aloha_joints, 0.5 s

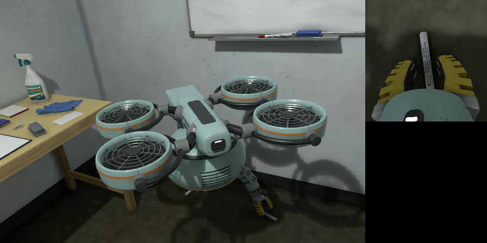R joints 87 7 -1 10 -43 -18 93, 153 -348 34, -51 -25 -82, -42 91 -1, 39. Torso joints 8. Camera -1059 260 1273, 88 -16 -44, -24 -96 -13
[1.510, 0.126, -0.019, 0.172, -0.749, -0.322, 1.618, 0.44, 0.008]

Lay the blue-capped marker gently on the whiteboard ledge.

[1.490, 0.150, -0.008, 0.127, -0.770, -0.297, 1.710, 0.42, 0.008]
